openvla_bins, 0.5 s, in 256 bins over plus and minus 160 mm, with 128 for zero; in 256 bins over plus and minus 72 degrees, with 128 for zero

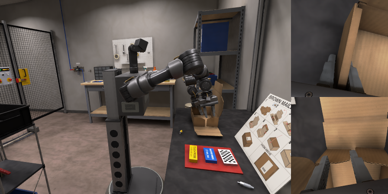R 419 117 1024, 24 94 23, -97 23 10, 38. L 458 133 1287, 42 90 14, -18 24 -95, 16. Base. Camera 476, -5 -97 -24

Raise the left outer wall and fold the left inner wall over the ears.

121 137 100 128 94 119 56 127 119 126 128 128 128 38 128 128 128
